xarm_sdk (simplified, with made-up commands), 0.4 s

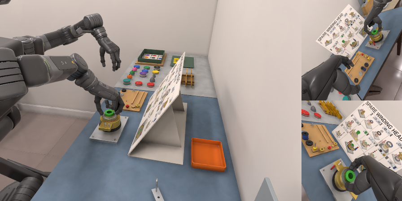R 476 -18 86, 0 0 -100, 97 26 0, 42, tips 15 18 124, 24 75 126, 7 76 126, -10 40 61, -22 40 55. L 434 274 162, 0 0 -100, -81 58 0, 61, tips 15 -9 124, 24 -85 126, 6 -85 125, -10 -40 66, -21 -40 59. Base. Camera 619 -703 533, 2 87 -50, 100 -1 3
right.set_servo_cartesian([475.9, -18.1, 86.4, -179.8, 0.1, 104.8])
right.set_gripper_position(376)
right.move_thumb(14.6, 18.1, 124.2)
right.move_index(23.6, 75.4, 125.7)
right.move_middle(6.9, 75.9, 125.7)
right.move_ring(-9.8, 40.2, 61.3)
right.move_little(-21.8, 39.7, 55.0)
left.set_servo_cartesian([434.0, 274.2, 162.1, -180.0, 0.1, -125.5])
left.set_gripper_position(539)
left.move_thumb(15.4, -9.0, 124.4)
left.move_index(24.3, -85.1, 125.6)
left.move_middle(6.2, -84.8, 125.3)
left.move_ring(-9.7, -39.9, 66.2)
left.move_little(-20.9, -39.5, 59.2)
base.move(0.0, 0.0, 0.0)

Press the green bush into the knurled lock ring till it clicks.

right.set_servo_cartesian([476.0, -19.1, 97.6, -179.8, 0.1, 104.8])
right.set_gripper_position(382)
right.move_thumb(14.8, 17.8, 124.2)
right.move_index(23.6, 75.9, 125.7)
right.move_middle(5.9, 75.4, 125.7)
right.move_ring(-9.8, 40.3, 64.3)
right.move_little(-20.7, 38.8, 59.9)
left.set_servo_cartesian([434.1, 274.2, 162.0, -180.0, 0.2, -125.5])
left.move_thumb(15.4, -9.3, 124.4)
left.move_index(24.3, -85.4, 125.5)
left.move_middle(6.3, -84.8, 125.3)
left.move_ring(-9.7, -40.1, 65.6)
left.move_little(-21.6, -39.5, 58.6)
